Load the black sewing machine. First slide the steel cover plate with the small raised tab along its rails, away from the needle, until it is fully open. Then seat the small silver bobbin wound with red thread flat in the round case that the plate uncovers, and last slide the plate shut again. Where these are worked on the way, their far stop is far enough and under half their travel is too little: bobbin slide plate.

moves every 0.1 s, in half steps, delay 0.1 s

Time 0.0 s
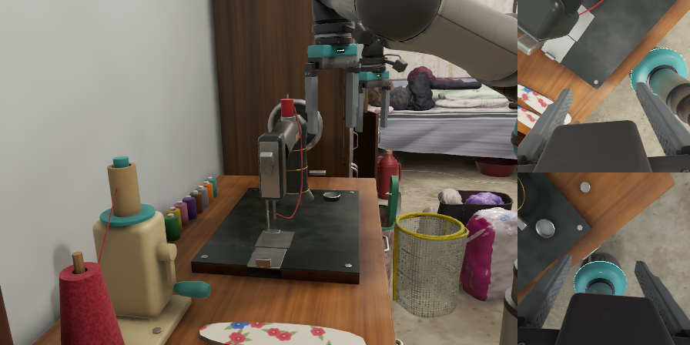C515 R571551532501600500584500554080e638502530 L531536445500600500584500554080e538487379

hold
L496506497501498502500
L491514491502494504492
L483528484506488508500
L472542477508482511491
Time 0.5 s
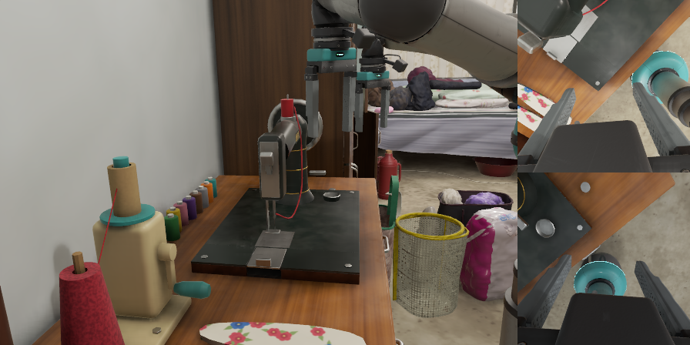C515 R571552532501600500584500554080e638502530 L530538444498600501582501557072e539488377

L463554470510478515500
L459564465512474518490
L455568463513470520500
L454568465512470518490
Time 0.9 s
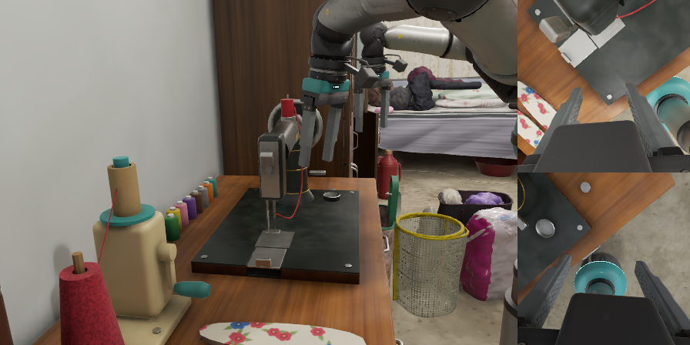C515 R571551532501600500584500554080e638502530 L522551438485599508571505570054e548483369

L453568468510472519500
L454566473511472521490
L457562475513472520500
L461556478513472520491
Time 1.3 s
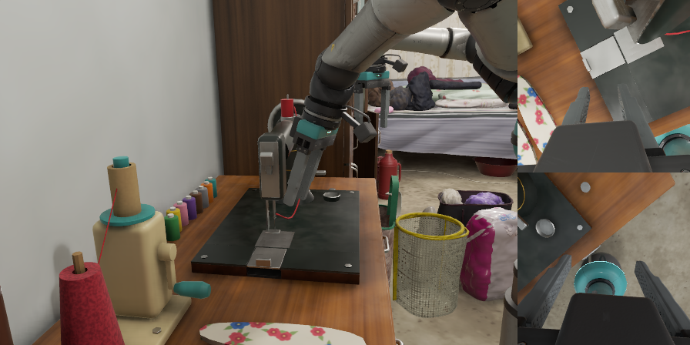C515 R571551532501600500584500554080e638502530 L512566432469594513553506585035e552481366

L466552482513470520500
L468550487513470520495
L473544492510474519500
L479536495509476518500
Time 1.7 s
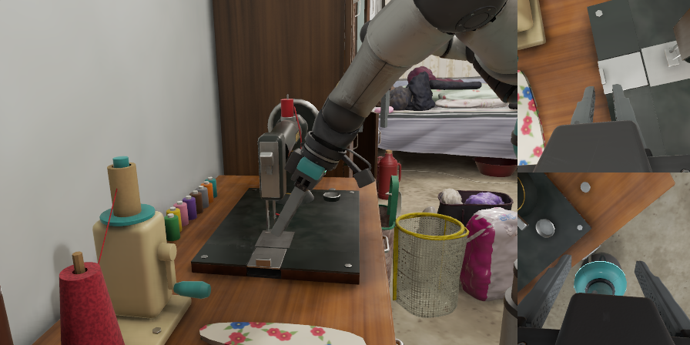C515 R571551532501600500584500554080e638502530 L505578428453587514533503594022e550486366

L485526497508482514500
L490516498505488509500
L495508498503492505500
L497504499
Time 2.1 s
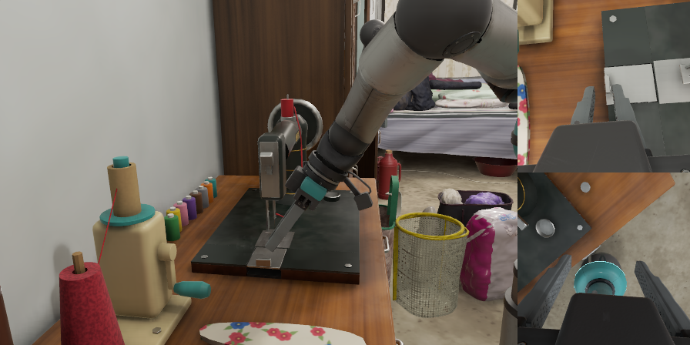C515 R571551532501600500584500554080e638502530 L502583428444582512521500598022e546492367

hold
hold
L500502500
L496510505
L490518510500502500500
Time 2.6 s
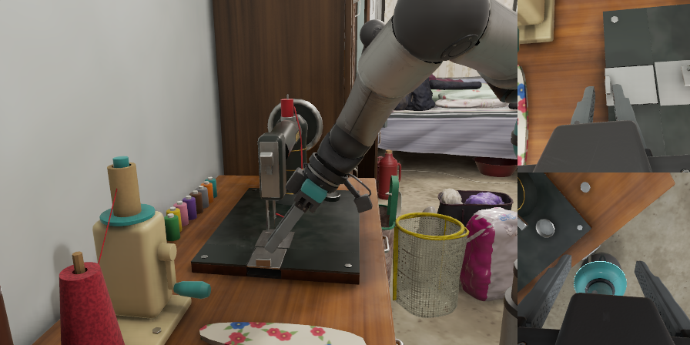C515 R571551532501600500584500554080e638502530 L501583428444582512520500598022e545493367

L486526512
L488528507
L490524498
L492518489
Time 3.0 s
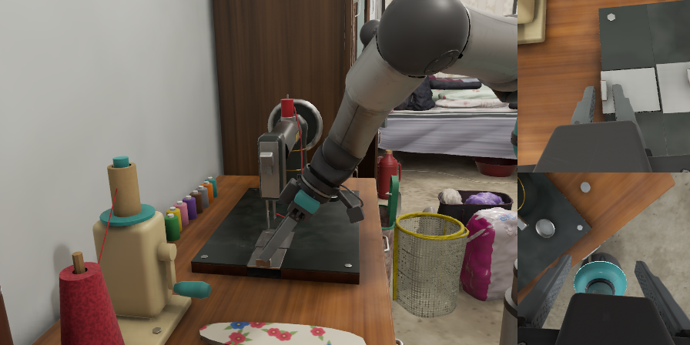C515 R571552532501600500584500554080e638502530 L499589430444582512521500598022e542497370

L492510477
L492502468
L493500465
L493500465
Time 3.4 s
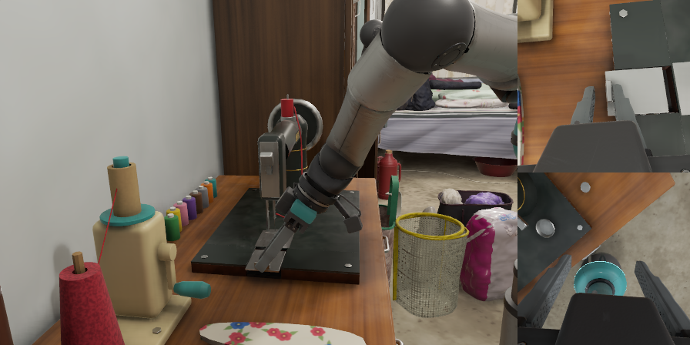C515 R571551532501600500584500554080e638502530 L497591425444582513521499598022e543496369

L493500465
L493500465
L495500469
L497498472
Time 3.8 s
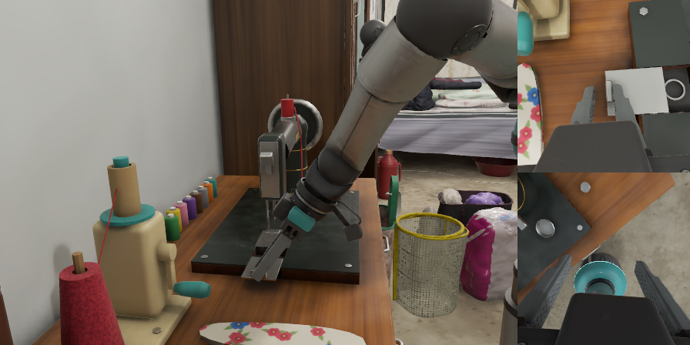C515 R571552532501600500584500554080e638502530 L495591417444582513521499598022e546492367

L496500480
L498500488
L499500494
hold
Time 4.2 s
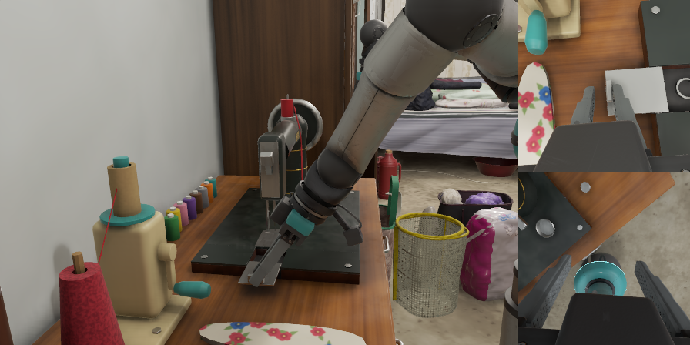C515 R571552532501600500584500554080e638502530 L495591414444582513521499598022e548490366

L499500498498500501497
hold
hold
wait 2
R512500496 L504488498
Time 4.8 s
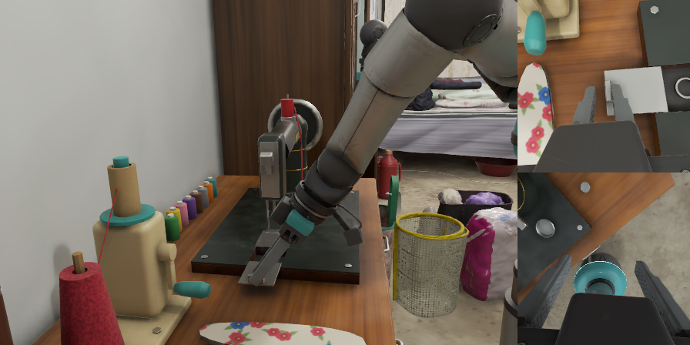C515 R571552532501600500584500554080e638502530 L495591414444582513522500598019e548490366

R526500493 L510476502
R544500490 L518462508499498498500
R561500488 L525460521499500494503
R577500484 L539478543495500487500e493492508
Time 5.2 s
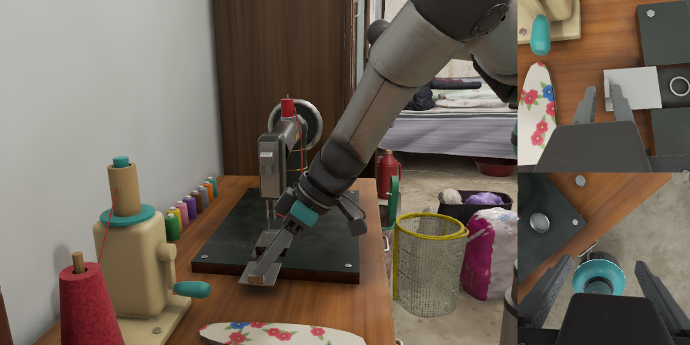C515 R577551530501600500584499554080e644503533 L497586415444582512521500598019e550487365

R589500480 L556498566492500477500e469516523
R592502478 L563510580490500473500e453536532
R597502478 L567514582489500472500
R597500478 L565508583491500475500
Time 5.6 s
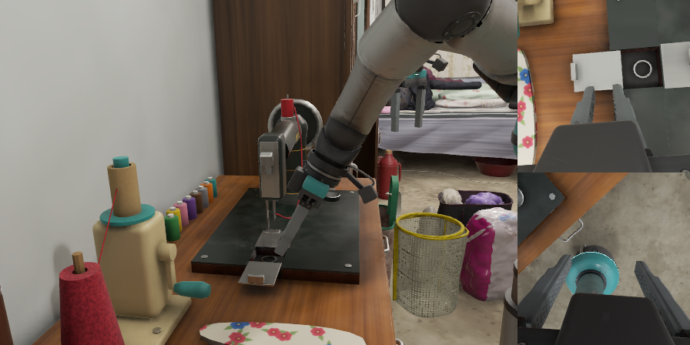C515 R595552526500600501584500554080e661504538 L508584427457590507521502598022e545489369

R593500480 L562504587492498481503
R583500481 L557502590493498488500
R568500484 L551498591495500491500
R548500488 L546494591
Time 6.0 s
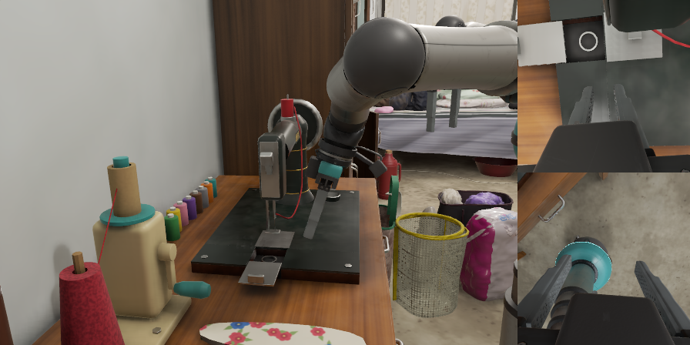C515 R615552522500600501584500554080e680505538 L522585446470595501521505598025e533506381

R532500492 L547494593497498499500
R514500497 L543492593e480572611
R504500500 L540490592499498503503
L541490594500500504500
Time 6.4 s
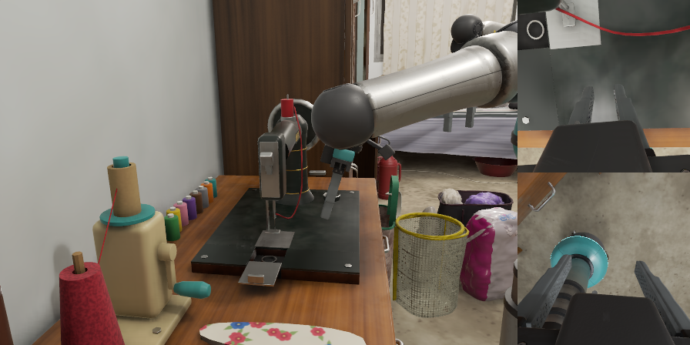C515 R623552520500600501584499554080e687505537 L532583466472596499520507598025e527524402

L542490595499500503503e503526616
L540490596e504496614
L536490597502500504500e508476609
L534492597e515468603
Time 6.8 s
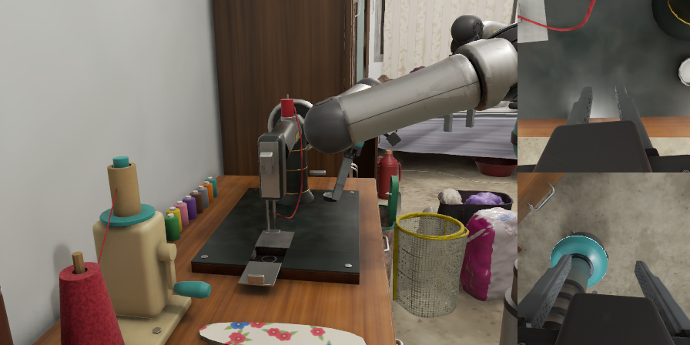C515 R623551520501600500584499554080e687505537 L542581486471596498519508598029e528529428

L530492598503500501503e522468597
L524496600505502502500e531482588
L521500602507504505500e540494583
L515508603508506511500
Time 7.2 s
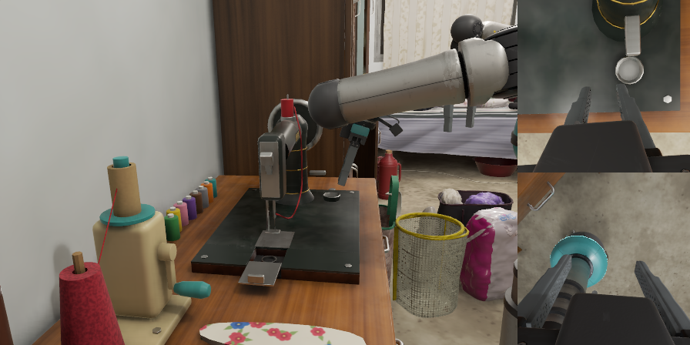C515 R623552520501600500584499554080e687505537 L549580508469595500519506598032e533524450

L507514605508508516503
L501520604510508519500
L496524599512510523500
L494526591511510524500
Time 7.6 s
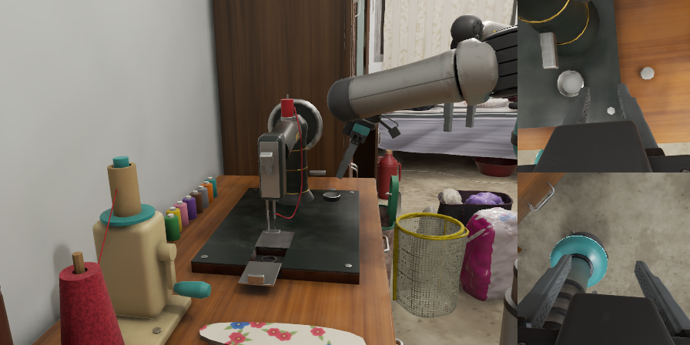C515 R623551520501600500584499554080e687505537 L551582531459591507523503597035e545524466

L493524576509508520500
L495518555508506514500
L496512534507506510500
L498506517
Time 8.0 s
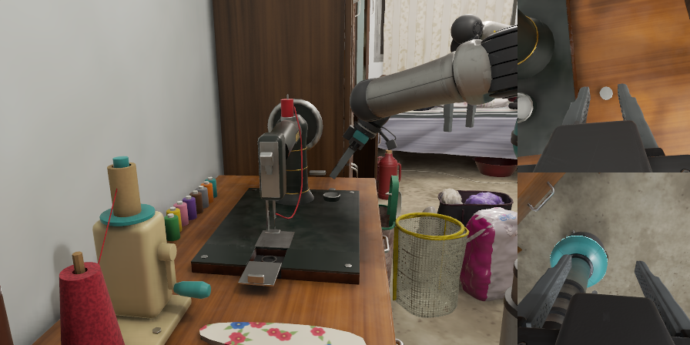C515 R623552520501600500584499554080e687505537 L551587548447583514528501596035e558526477

L498502505501502502500
hold
hold
L497510495500496500500e500498500
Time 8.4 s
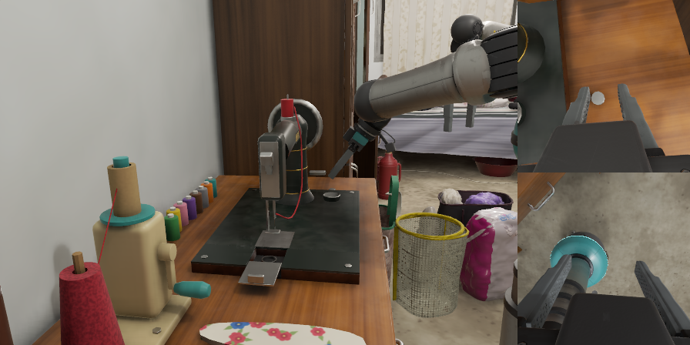C515 R623551520501600500584499554080e687505537 L551588550445582517530500596035e559527477

L497522490500492500500
L496530488500488500500
L495536487500488500497
L498532492
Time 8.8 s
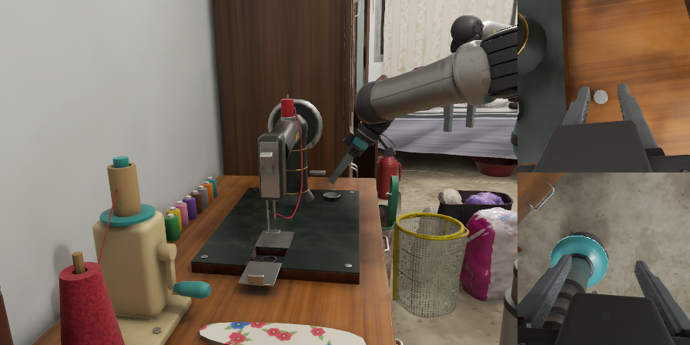C515 R623552520501600500584499554080e687505537 L550592548444582514524500597035e560528478

L499522498500498500500
L500512500
hold
hold
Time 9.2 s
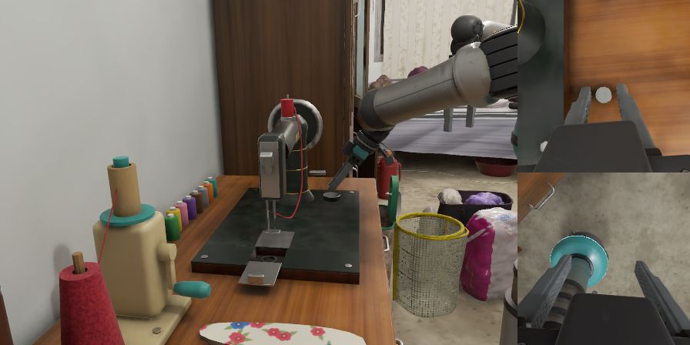C515 R623552520501600500584499554080e687505537 L550597547444582512521500598032e562531478

hold
L500500500500500500497
hold
hold
L500500500500500500497
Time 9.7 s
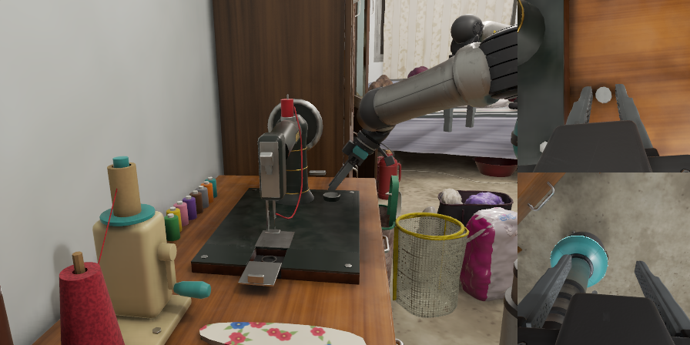C515 R623552520501600500584499554080e687505537 L550597547444582512521500598029e562531478

hold
L500500500502500499497
hold
L500500500500500500497
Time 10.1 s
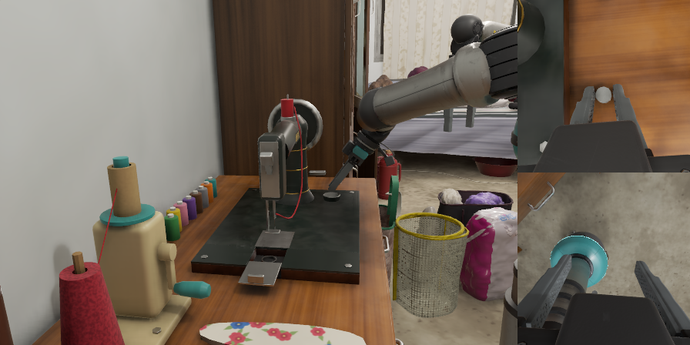C515 R623552520501600500584499554080e687505537 L550597547444582512521500598023e562531477

hold
L500500500500500500497
hold
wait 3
L504488498
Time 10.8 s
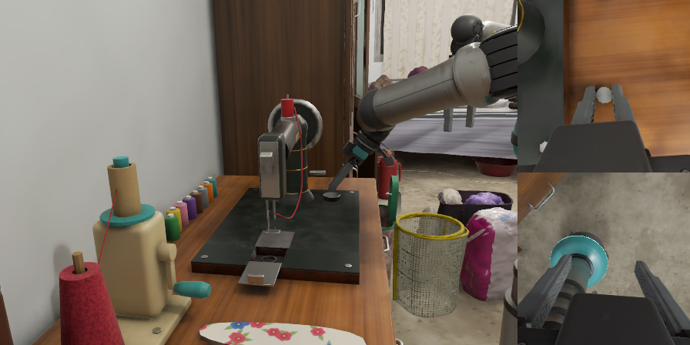C515 R623552520501600500584499554080e687505537 L550597547444582512521500598020e562531477

L505474497
L509460491499500498500
L512452480498500496500
L511454453495500491500e452476474
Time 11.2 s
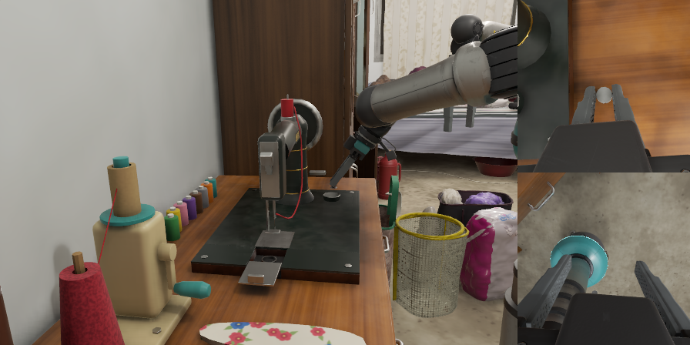C515 R623552520501600500584499554080e687505537 L551592546444582512521500598020e559529477

L508464426493500488500e436480457
L502472406490500485500
L498476399490500485500
L490482396491500487500
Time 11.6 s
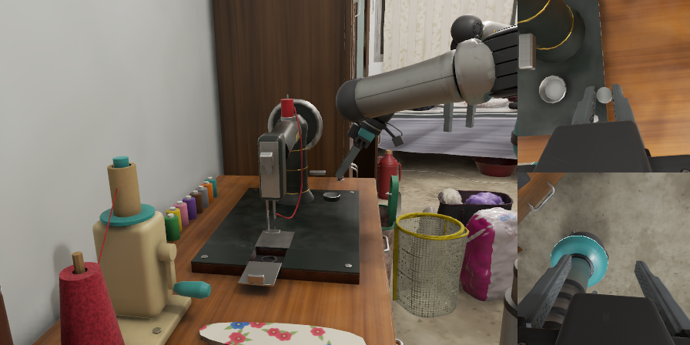C515 R623552520501600500584499554080e687505537 L552583532451587509522502598020e546525468

L481486397490500490500e443482428
L475490398489500492500e447470426
L471492400490502494500e452474419
L469498399490502494500
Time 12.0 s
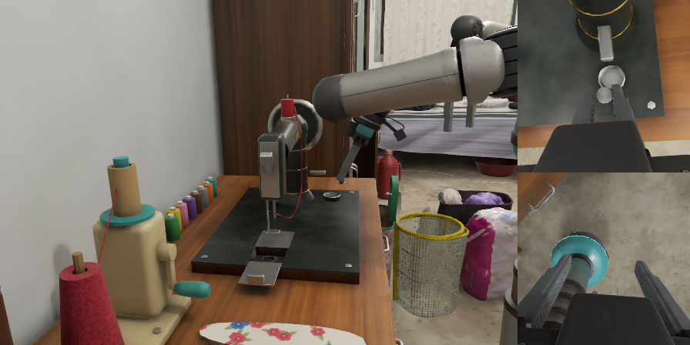C515 R623552520501600500584499554080e687505537 L548579510458591504523506597020e533521452

L466502398492502493500
L464504399492502493500
L463506402494502494500
L462508404497502495500
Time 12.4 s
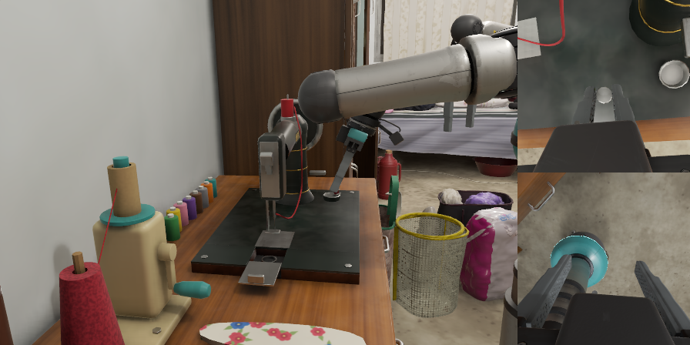C515 R623551520501600500584499554080e687505537 L540579488462592500526511596020e525519431

L462512404499502494500
L462514404501502493500
L461516405501500493500
L458516409502500495500
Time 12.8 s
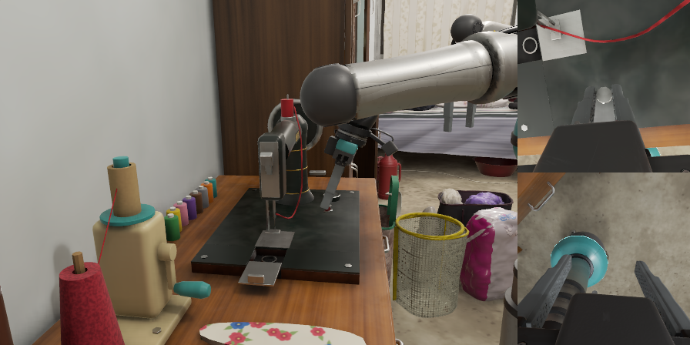C515 R623552520501600500584499554080e687505537 L531581467466594500528510595020e525515404

L456516410504500498500
L448516416507498505500
L443514428510496515500
L444508455513494525500
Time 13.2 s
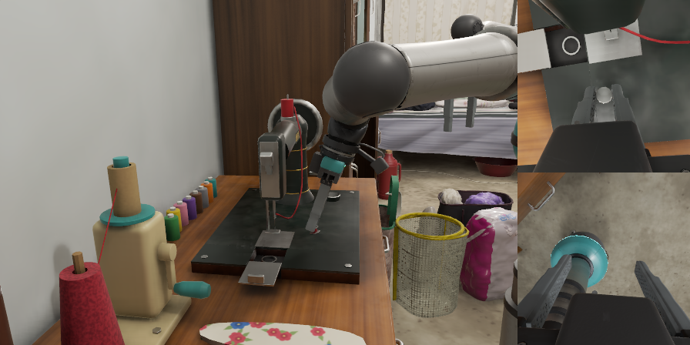C515 R623551520501600500584499554080e687505537 L521585447466594503528507596020e533508381

L448504483513492529500
L443504499512492527500
L440506503510494522500
L451508501507496512500
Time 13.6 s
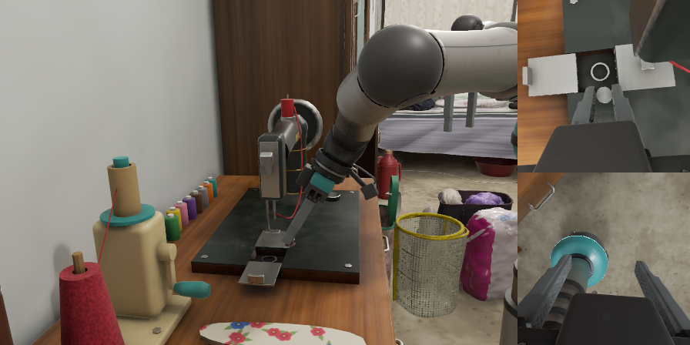C515 R623552520501600500584499554080e687505537 L508586442449585510522502597020e538505374

L467506502
L483502502501500502500
hold
hold
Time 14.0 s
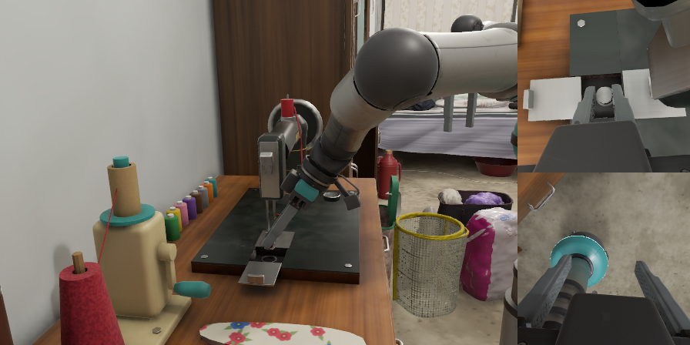C515 R623552520501600500584499554080e687505537 L500587442444582512521500598020e537506375

hold
L500508500
L498514501
L497516499
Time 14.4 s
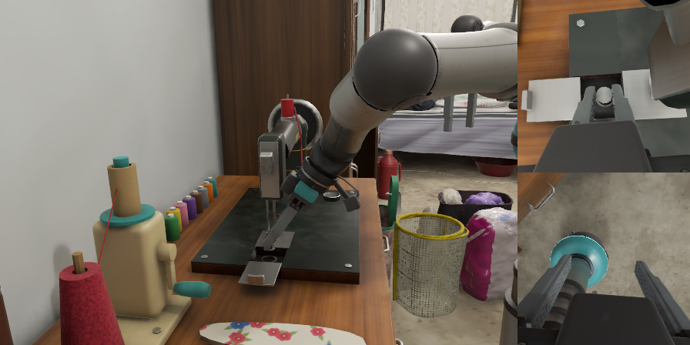C515 R623551520501600500584499554080e687505537 L500589442444582512521500598020e537506375

L499516498
L500516500
L500512500
L500506500
